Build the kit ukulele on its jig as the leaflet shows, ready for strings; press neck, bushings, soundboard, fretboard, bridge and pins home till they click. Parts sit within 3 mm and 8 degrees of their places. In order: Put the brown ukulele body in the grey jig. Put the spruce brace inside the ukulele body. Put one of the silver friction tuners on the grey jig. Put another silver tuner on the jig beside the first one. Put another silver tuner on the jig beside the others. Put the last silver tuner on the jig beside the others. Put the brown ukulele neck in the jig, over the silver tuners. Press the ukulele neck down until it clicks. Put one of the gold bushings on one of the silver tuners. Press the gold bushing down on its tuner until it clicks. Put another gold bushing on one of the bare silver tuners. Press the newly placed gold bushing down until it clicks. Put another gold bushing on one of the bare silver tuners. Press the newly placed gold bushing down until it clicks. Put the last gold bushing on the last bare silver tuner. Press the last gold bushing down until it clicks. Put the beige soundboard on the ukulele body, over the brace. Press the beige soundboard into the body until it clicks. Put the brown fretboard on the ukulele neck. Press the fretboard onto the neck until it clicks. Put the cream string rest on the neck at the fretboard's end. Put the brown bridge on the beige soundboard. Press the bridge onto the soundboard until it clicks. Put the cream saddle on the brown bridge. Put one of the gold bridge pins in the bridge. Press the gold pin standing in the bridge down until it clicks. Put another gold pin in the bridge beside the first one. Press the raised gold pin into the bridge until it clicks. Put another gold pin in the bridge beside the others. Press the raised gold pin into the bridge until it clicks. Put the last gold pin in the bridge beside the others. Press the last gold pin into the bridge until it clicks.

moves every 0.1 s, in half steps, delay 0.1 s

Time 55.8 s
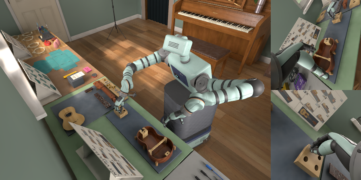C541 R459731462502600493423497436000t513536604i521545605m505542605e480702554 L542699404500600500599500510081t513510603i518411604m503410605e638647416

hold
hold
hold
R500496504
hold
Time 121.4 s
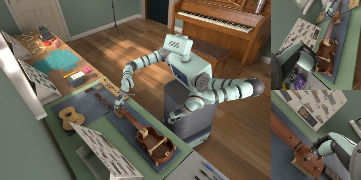C541 R459727462499600499423498436000t513536603i519543604m505545604e480696551 L542698406500600500599500510000t518463568i515459605m505463562e637646416

R500530504t500503499
R500530504t500505498i500499500
hold
hold
R499510510502502498500
R496488518502506498500t500503499i500502501m500502501
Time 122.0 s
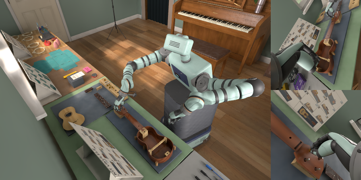C541 R458727462499600498423498436000t513534604i519542604m505544603e480697551 L542699406500600500599500510000t518463568i515459605m505463562e636646415

R487466541502514498500t500496501i501507501m500506501
R478450566502524500500t499489501i501511500m500510501
R476462582500532500500t499487502i500510500m500510501
R475480586500536500500t500491501
R472494585502536498500
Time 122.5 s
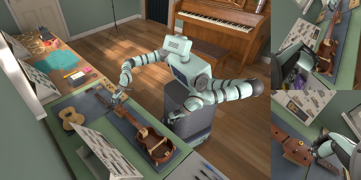C541 R454720474500600499413499451014t512527604i521553605m505553605e477692560 L541698406500600500599500510000t518463568i515459605m505463562e637646416

R470500585502536498500
R469498587502536500500
R469496589502538500500
R471498589500538498500
R471498587500536498500
